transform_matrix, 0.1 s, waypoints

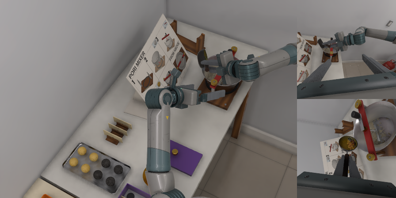R 748 -205 212, 82 -11 -56, -52 22 -82, 17. L 610 -13 334, -14 -84 -52, -92 -8 39, 128. Base. Camera 130 751 1448, 44 -43 -79, -74 -67 -5
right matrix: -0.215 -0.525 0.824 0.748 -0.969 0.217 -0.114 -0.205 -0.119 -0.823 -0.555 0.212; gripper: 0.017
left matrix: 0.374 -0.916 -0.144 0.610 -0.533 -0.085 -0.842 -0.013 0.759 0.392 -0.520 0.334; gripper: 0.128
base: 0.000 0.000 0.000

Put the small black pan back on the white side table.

right matrix: -0.143 -0.288 0.947 0.722 -0.909 0.416 -0.011 -0.229 -0.391 -0.863 -0.321 0.207; gripper: 0.000
left matrix: 0.373 -0.917 -0.143 0.611 -0.533 -0.085 -0.842 -0.012 0.760 0.391 -0.520 0.333
